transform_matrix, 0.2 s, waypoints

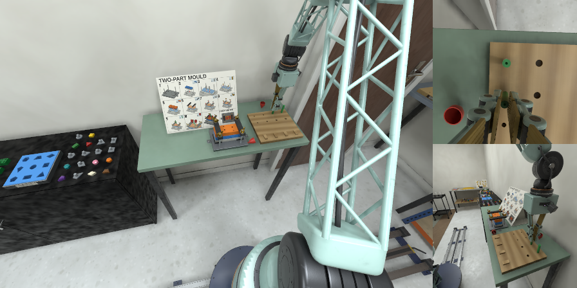R 816 -316 75, 0 0 -100, -99 10 0, 11. Camera 56 195 726, 63 -13 -76, -20 -98 0
matrix: -0.104 -0.995 -0.001 0.816 -0.995 0.104 0.002 -0.316 -0.002 0.001 -1.000 0.075; gripper: 0.011

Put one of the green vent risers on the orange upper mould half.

matrix: -0.102 -0.995 0.001 0.816 -0.995 0.102 0.002 -0.316 -0.002 -0.001 -1.000 0.075; gripper: 0.000
